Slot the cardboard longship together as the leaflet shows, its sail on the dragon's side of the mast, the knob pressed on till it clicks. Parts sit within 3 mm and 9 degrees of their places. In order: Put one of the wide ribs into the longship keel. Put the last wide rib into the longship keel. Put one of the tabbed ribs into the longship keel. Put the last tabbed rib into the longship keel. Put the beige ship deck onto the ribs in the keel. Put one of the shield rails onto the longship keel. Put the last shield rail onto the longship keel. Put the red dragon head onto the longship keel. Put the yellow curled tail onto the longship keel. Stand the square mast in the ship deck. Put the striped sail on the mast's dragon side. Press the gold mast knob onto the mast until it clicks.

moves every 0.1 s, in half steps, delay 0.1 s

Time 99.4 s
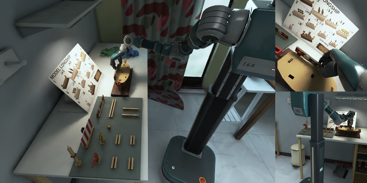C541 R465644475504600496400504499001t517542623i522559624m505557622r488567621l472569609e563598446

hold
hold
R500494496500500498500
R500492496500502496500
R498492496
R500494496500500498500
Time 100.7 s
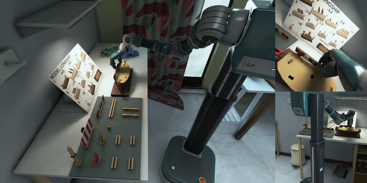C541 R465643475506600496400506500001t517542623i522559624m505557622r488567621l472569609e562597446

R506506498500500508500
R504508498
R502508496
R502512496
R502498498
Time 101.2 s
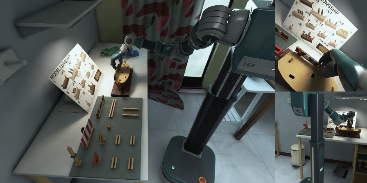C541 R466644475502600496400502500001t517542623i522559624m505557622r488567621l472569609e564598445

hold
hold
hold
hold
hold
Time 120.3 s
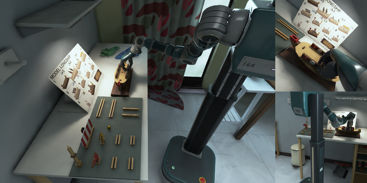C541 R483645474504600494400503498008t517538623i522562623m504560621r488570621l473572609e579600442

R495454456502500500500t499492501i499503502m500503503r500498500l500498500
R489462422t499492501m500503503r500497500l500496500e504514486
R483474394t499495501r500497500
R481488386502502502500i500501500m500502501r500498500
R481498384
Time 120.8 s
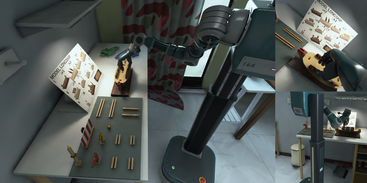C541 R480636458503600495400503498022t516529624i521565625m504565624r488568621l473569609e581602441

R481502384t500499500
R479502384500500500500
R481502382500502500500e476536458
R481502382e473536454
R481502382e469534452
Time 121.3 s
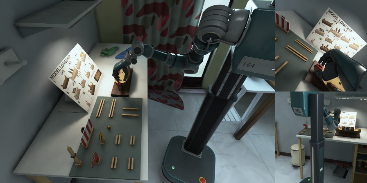C541 R475637428502600496400502500024t515527624i521566625m504566625r488567621l473569609e578610432

R481502384502500502500
R481502384
R481502384502502500500
R481502384
R481504384
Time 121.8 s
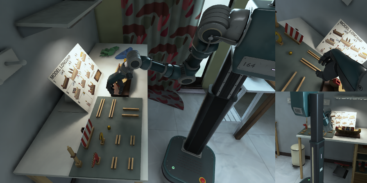C541 R470638399502600498400502501024t515527624i521566625m504566625r488567621l473569609e570618419

R481502384500500502500e452516457
R481502384500502502500e442502487
R483502384e434496493
R483504386e438502465
R483504386502500500500e447510435
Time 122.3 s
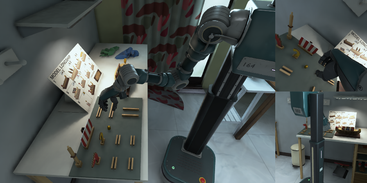C541 R465639369501600498400501502024t515527624i521566625m504566625r488567621l473569609e557621410

R483502384e451508421
R481502384500502502500e453504419
R481502384500502502500
R483504386
R485506390
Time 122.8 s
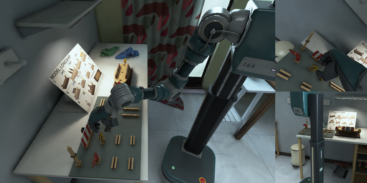C541 R460640340500600500400500503024t515527624i521566625m504566625r488567621l473569609e545622391

R485510398
R489516418500502502500
R493518442
R498514472
R502504492
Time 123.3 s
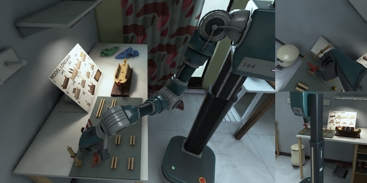C541 R456644318500600501400500504024t515527624i521566625m504566625r488567621l473569609e539620373

hold
hold
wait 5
R504498504
hold
hold
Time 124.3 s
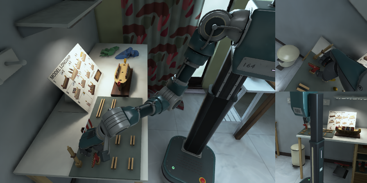C541 R456644318500600500400500504024t515527624i521566625m504566625r488567621l473569609e539620373

R502500502
hold
R502500502502500500500
R502512496508500500500
R502526490516500500500
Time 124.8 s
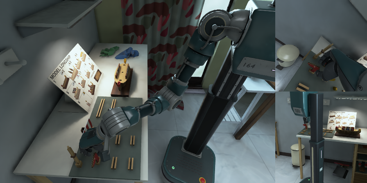C541 R456644318500600501400500504024t515527624i521566625m504566625r488567621l473569609e539620373

R502534488520500500500
R502530492520502502500
R502518498
hold
R502500502500500500500
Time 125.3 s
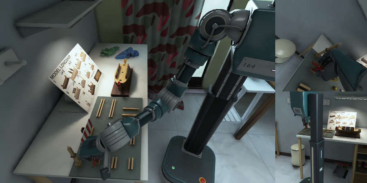C541 R456651317499599515400498505024t515527624i521566625m504566625r488567621l473569609e537619369

hold
hold
Rt500505500i500496500m500496501
Rt501514498i501492498m500492497
Rt501514498i501492498m500492497
Rt502514496i500492497m500492496
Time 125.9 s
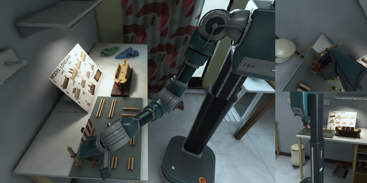C541 R456652317499599515400499505015t516533624i521562625m504562625r488567621l473569609e537619369

Rt502513496i499492497m501492496
Rt502515495i499492497
Rt502516494i499492497m501493496
Rt501518493
Rt501517493
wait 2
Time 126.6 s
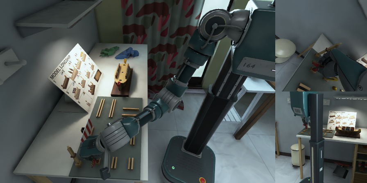C541 R456652317499599515400499505001t517542623i521558623m505557622r488567621l473569609e537619369

R504472502
R506446510
R516434540498500500500e496502530
R527442574496498498500
R535454600496498498500
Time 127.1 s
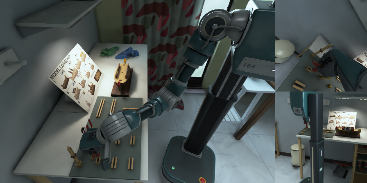C541 R458642322499599514400499505001t517542623i521558623m505557622r488567621l473569609e537619371

R539466608496498498500
R541476608496498498500
R541480608494500500500
R539480610494500500500e545502587
R537480612496498498500
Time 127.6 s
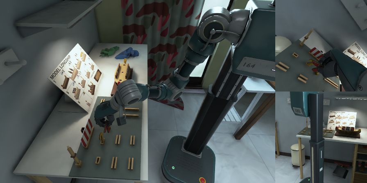C541 R467634349500600508400500503001t517542623i521558623m505557622r488567621l473569609e546623392

R531480612496498498500
R527480612496498498500
R521480614496500498500e541474588
R515480614496500498500e535462600
R509480614496498498500e533460588
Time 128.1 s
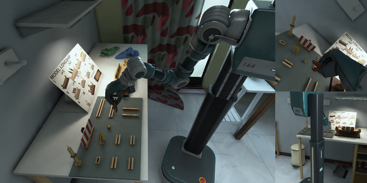C541 R474629378502600504400502502001t517542623i521558623m505557622r488567621l473569609e559620413

R505480614496498498500e535468566
R499480612496500500500e533470554
R495482612494500500500e525470548
R493482614
R493484614496498498500
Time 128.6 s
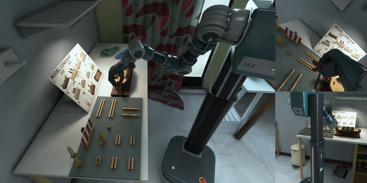C541 R474624407503600499400503501001t517542623i521558623m505557622r488567621l473569609e567611431

R493486610496498498500
R493492602496498500500
R495502580496500500500
R497510554
R498508526
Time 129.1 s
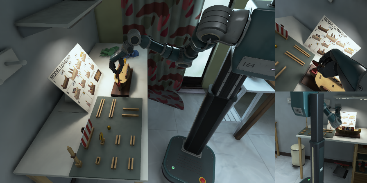C541 R472623432504600495400504499001t517542623i521558623m505557622r488567621l473569609e571604440

hold
hold
R502500496
hold
hold
hold
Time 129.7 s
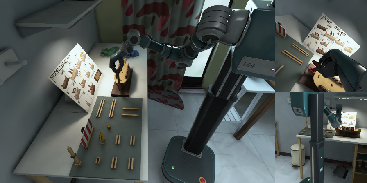C541 R472624434504600495400504500001t517542623i521558623m505557622r488567621l473569609e571603440

hold
hold
R500500494
hold
hold
R500498496
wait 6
R502504498500498500500
R502508498500498502500
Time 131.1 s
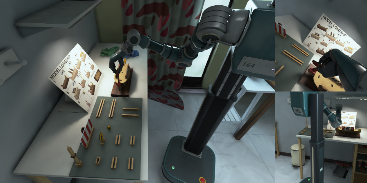C541 R471624434504600495400504500001t517542623i521558623m505557622r488567621l473569609e571604440

R502512498
R502512498
R500518498
R500524498
R502526498
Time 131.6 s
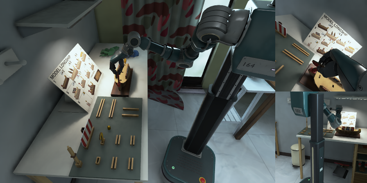C541 R471627434503600495400503499001t517542623i521558623m505557622r488567621l473569609e572605439

R502520498
R502512498
R502504498502500500500
hold
hold
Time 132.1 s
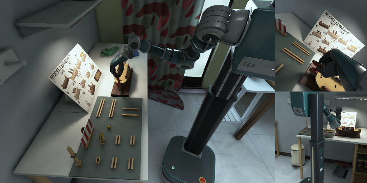C541 R472631434503600496400503499001t517542623i521558623m505557621r488567621l473569609e573606438

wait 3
R500500498t500508497i500496499m500497499
R500498498t499500500i500499500m500499500
Rt500499500i500501500m500501500r500501500l500501500
R502496498t500499500i500502500m500502500r500502500l500502500
R502494496t500499500i500502500m500503500r500503500l500503500
R500488496t500498500i500503500m500503500r500504500l500504500
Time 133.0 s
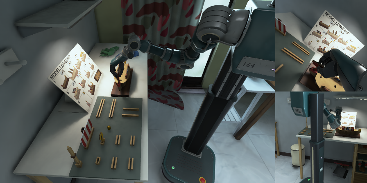C541 R471631434503600496400503499005t517539623i522560624m505558622r488568621l473570609e573606438

R500472496t500496500i500503500m500503500
R500458492t499491501i500504501m500504502r500501500l499500500
R494456464t499491500r500498500l500497500
R491466430t499493500m499503502r500496500l500496500
R485488402502502500500i499501501m499502502r500496500
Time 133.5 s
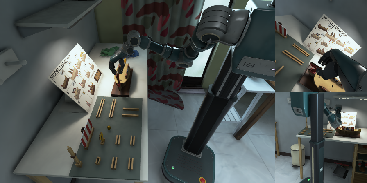C541 R471624432503600496400503499018t516531624i522564625m505564623r488571621l472572609e571604440

R483508390l500498500
R483522388t500499501m500501501
R483524388500502502500i500501500
R485526388
R485526388502502502500
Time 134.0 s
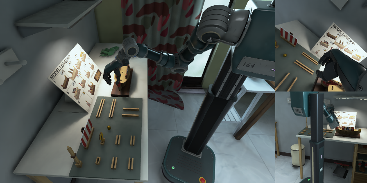C541 R467626406503600497400503500024t515528624i521566625m504566625r488567621l473569610e562610432

R483528390
R483528390502502500500
R483528390500502502500
R485526390500502502500
R485528390500502502500
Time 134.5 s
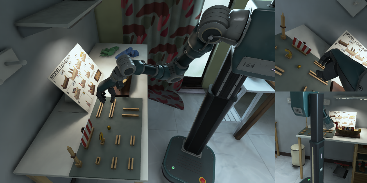C541 R462633377502600498400502502024t515528625i521567625m504566625r488567621l473569610e551617418

R485528390502502502500
R485532394
R487532402500502500500
R491534424500502500500
R495530450
